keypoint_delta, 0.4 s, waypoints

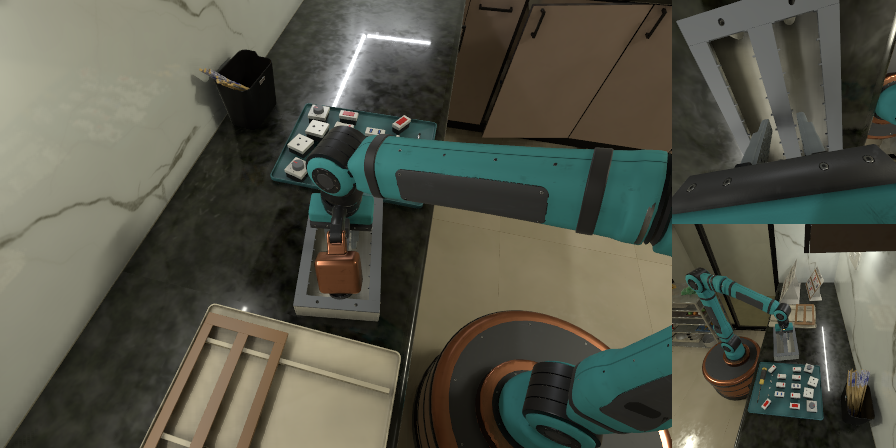R -4 625 391, 0 100 0, 100 0 -9, 36. Base. Camera 692, -2 82 57, 100 3 0

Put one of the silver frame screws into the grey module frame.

R573476644513499500487499502 B500500500
